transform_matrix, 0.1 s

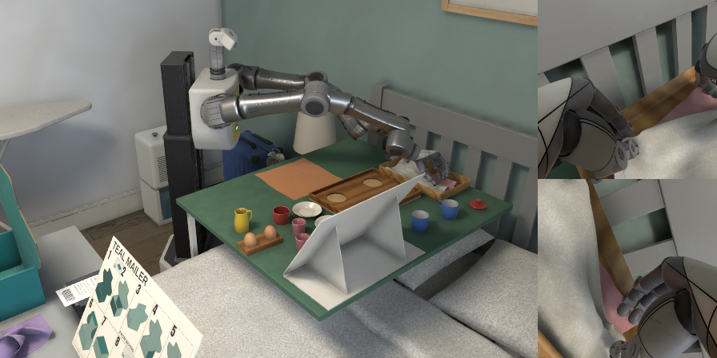R 931 -312 41, 50 -28 -82, 68 71 17, 30, tips 15 28 134, 25 75 136, 7 74 136, -12 77 132. L 839 -166 49, 26 -30 -92, -91 -39 -13, 0, tips 19 -52 131, 22 -65 136, 6 -58 134, -11 -56 132. Base. Camera 449 -2114 978, -8 88 -47, 100 8 -1
right matrix: -0.534 0.682 0.500 0.931 0.645 0.711 -0.280 -0.312 -0.547 0.173 -0.819 0.041; gripper: 0.030; thumb: 0.015 0.028 0.134; index: 0.025 0.075 0.136; middle: 0.007 0.074 0.136; ring: -0.012 0.077 0.132
left matrix: 0.315 -0.912 0.263 0.839 -0.872 -0.388 -0.300 -0.166 0.375 -0.134 -0.917 0.049; gripper: 0.000; thumb: 0.019 -0.052 0.131; index: 0.022 -0.065 0.136; middle: 0.006 -0.058 0.134; ring: -0.011 -0.056 0.132
base: 0.000 0.000 0.000

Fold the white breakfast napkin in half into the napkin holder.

right matrix: -0.533 0.686 0.495 0.931 0.647 0.708 -0.283 -0.315 -0.545 0.169 -0.821 0.041; gripper: 0.036; thumb: 0.014 0.025 0.134; index: 0.025 0.077 0.136; middle: 0.007 0.077 0.136; ring: -0.011 0.077 0.132
left matrix: 0.316 -0.912 0.263 0.839 -0.872 -0.388 -0.300 -0.166 0.375 -0.134 -0.917 0.049; thumb: 0.022 -0.080 0.114; index: 0.021 -0.040 0.125; middle: 0.006 -0.049 0.129; ring: -0.011 -0.057 0.132
